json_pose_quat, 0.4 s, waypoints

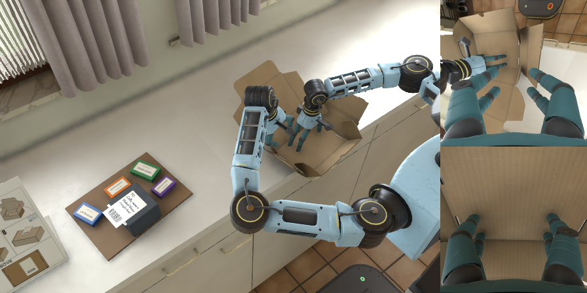R 521 -18 19, 6 1 -100, -19 98 0, 108, tips 19 -63 132, 19 62 133, -19 62 133, -19 -60 133. L 472 166 198, 5 -40 -92, -10 91 -40, 48, tips 18 32 131, 19 -32 131, -19 -32 131, -19 32 131. Base. Camera -144 752 1119, 56 -34 -76, -57 -82 -5
{"right": {"position": [0.521, -0.018, 0.019], "rotation": [0.030, -0.093, 0.995, 0.001], "gripper": 0.108, "thumb": [0.019, -0.063, 0.132], "index": [0.019, 0.062, 0.133], "middle": [-0.019, 0.062, 0.133], "ring": [-0.019, -0.060, 0.133]}, "left": {"position": [0.472, 0.166, 0.198], "rotation": [0.012, -0.052, 0.977, -0.204], "gripper": 0.048, "thumb": [0.018, 0.032, 0.131], "index": [0.019, -0.032, 0.131], "middle": [-0.019, -0.032, 0.131], "ring": [-0.019, 0.032, 0.131]}, "base": [0.000, 0.000, 0.000]}

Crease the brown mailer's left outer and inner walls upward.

{"right": {"position": [0.567, -0.011, 0.018], "rotation": [0.041, -0.040, 0.998, 0.000], "gripper": 0.112, "thumb": [0.019, -0.065, 0.131], "index": [0.019, 0.064, 0.132], "middle": [-0.019, 0.065, 0.132], "ring": [-0.019, -0.065, 0.131]}, "left": {"position": [0.574, 0.138, 0.165], "rotation": [0.004, -0.009, 0.999, -0.033], "ring": [-0.019, 0.033, 0.131]}}
